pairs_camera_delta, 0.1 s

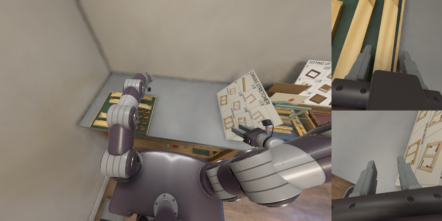R 405 101 623, -28 -26 92, 93 -30 20, 40. L -284 -150 901, -70 32 63, 13 -82 56, 56. Base. Camera 738, 0 -56 -83

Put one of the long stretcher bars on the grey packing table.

R: position x=+0 y=+0 z=+0 | L: position x=-1 y=+7 z=+8 rotation rx=+0.3 ry=+0.4 rz=-0.2 | base forward=+0 left=+0 turn_left=+0.0
